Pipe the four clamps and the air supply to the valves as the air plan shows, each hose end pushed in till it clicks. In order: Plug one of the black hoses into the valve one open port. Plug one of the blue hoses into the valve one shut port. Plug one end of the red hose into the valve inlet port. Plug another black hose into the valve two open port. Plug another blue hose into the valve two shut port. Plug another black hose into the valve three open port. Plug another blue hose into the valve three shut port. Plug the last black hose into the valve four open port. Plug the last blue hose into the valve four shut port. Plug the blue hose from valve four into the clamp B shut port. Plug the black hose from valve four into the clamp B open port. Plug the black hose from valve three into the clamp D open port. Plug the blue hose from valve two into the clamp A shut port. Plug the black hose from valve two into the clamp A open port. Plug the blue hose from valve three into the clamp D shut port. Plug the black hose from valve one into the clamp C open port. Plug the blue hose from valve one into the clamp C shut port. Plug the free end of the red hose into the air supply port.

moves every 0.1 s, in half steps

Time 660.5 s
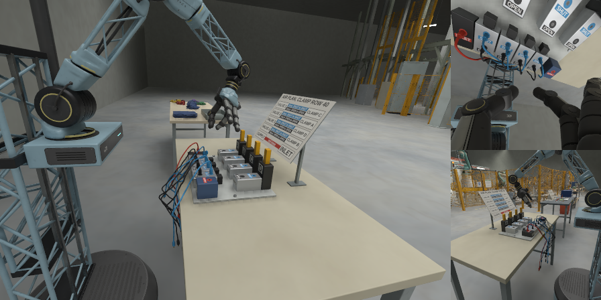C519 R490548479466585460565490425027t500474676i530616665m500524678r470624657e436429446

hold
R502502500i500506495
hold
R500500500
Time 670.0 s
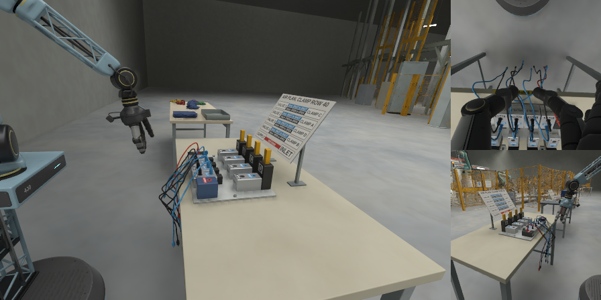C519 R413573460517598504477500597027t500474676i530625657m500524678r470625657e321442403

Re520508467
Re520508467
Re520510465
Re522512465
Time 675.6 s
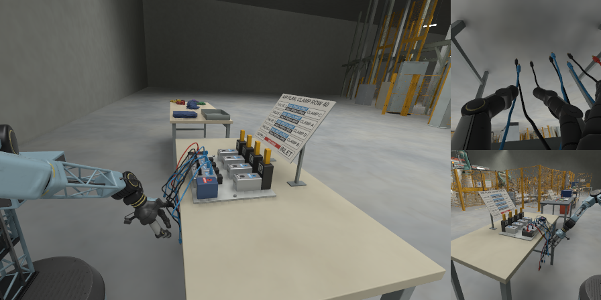C519 R444656431549585520477490597027t500474676i530625657m500524678r470625657e379537323

hold
hold
hold
hold
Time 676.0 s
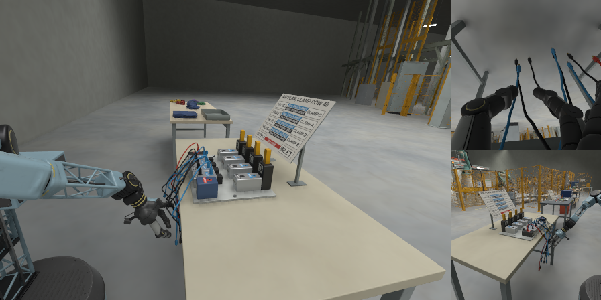C519 R444656431549585520477490597027t500474676i530625657m500524678r470625657e379537323

hold
hold
hold
hold
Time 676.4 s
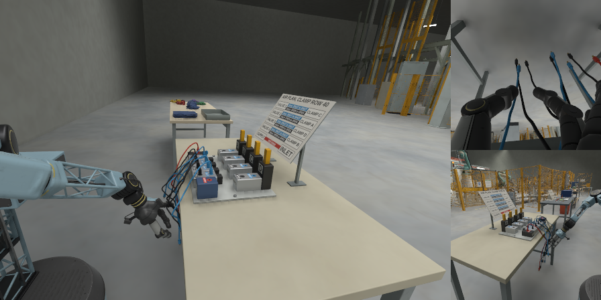C519 R444656431549585520477490597027t500474676i530625657m500524678r470625657e379537323

hold
hold
hold
hold
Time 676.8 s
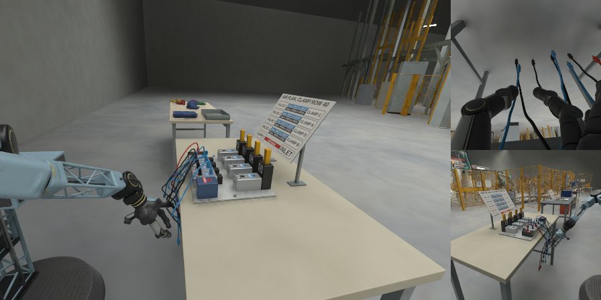C519 R444656431549585520477490597027t500474676i530625657m500524678r470625657e379537323

hold
hold
hold
hold
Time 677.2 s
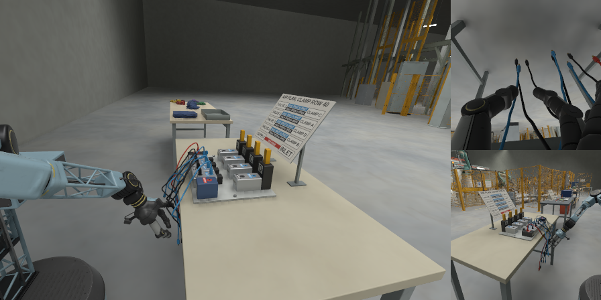C519 R444656431549585520477490597027t500474676i530625657m500524678r470625657e379537323

hold
hold
hold
hold
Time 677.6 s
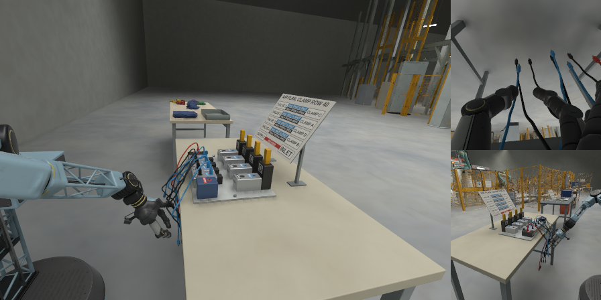C519 R444656431549585520477490597027t500474676i530625657m500524678r470625657e379537323

hold
hold
hold
hold
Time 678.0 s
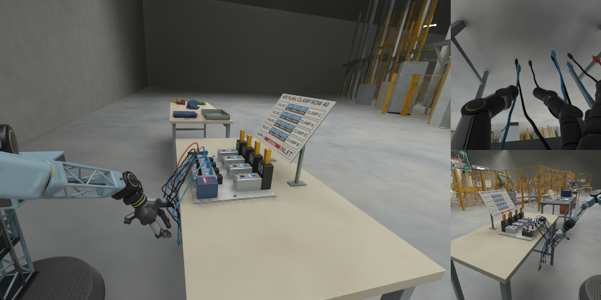C519 R444656431549585520477490597027t500474676i530625657m500524678r470625657e379537323

hold
hold
hold
hold
